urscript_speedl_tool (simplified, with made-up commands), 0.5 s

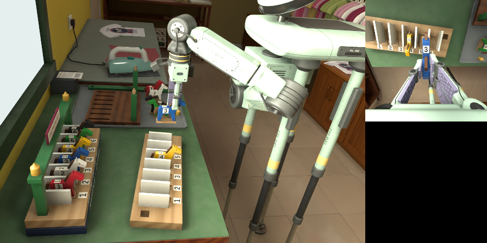R 20 451 887, 0 100 1, -13 -1 99, 14. Base. Camera 1524, 5 50 86, 99 -10 0

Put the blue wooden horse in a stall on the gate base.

speedl(in_tool([0.022, -0.205, 0.049, 0.00, -0.01, 0.20]), a=5)
rq_move(241)
set_base([0.000, 0.000, 0.000])
